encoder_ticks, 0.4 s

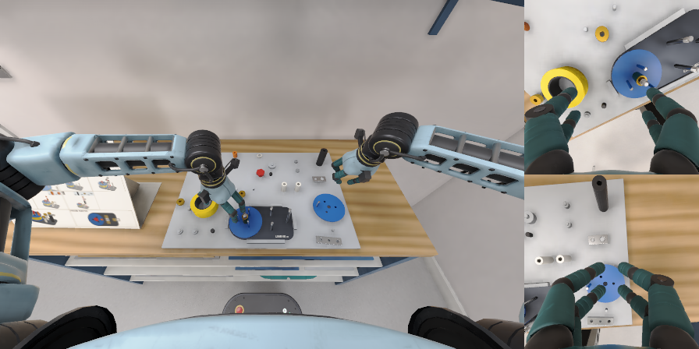R joints 97 69 -100 123 -105 77 -30, 464 -257 146, 30 -2 -95, -7 -100 0, 16, tips 19 -16 131, 19 16 131, -19 17 131, -19 -16 131. L joints 94 43 -101 123 -93 81 -42, 379 113 114, 1 0 -100, -53 -85 0, 92, tips 19 54 131, 19 -54 131, -19 -54 131, -19 54 131. Torso joints 743. Base. Head 0 52. Camera 129 -1 576, 62 0 -78, 0 -100 0
3148,2831,911,3450,851,2919,1712,16,19,-16,131,19,16,131,-19,17,131,-19,-16,131,3112,2543,904,3444,988,2974,1565,92,19,54,131,19,-54,131,-19,-54,131,-19,54,131,743,0,0,2048,2049,2634

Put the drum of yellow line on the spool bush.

3155,2830,907,3450,853,2919,1713,17,19,-16,131,19,17,132,-19,17,131,-19,-17,131,3123,2608,884,3413,998,2968,1451,94,19,55,131,19,-55,131,-19,-55,131,-19,55,131,742,0,0,2048,2049,2634
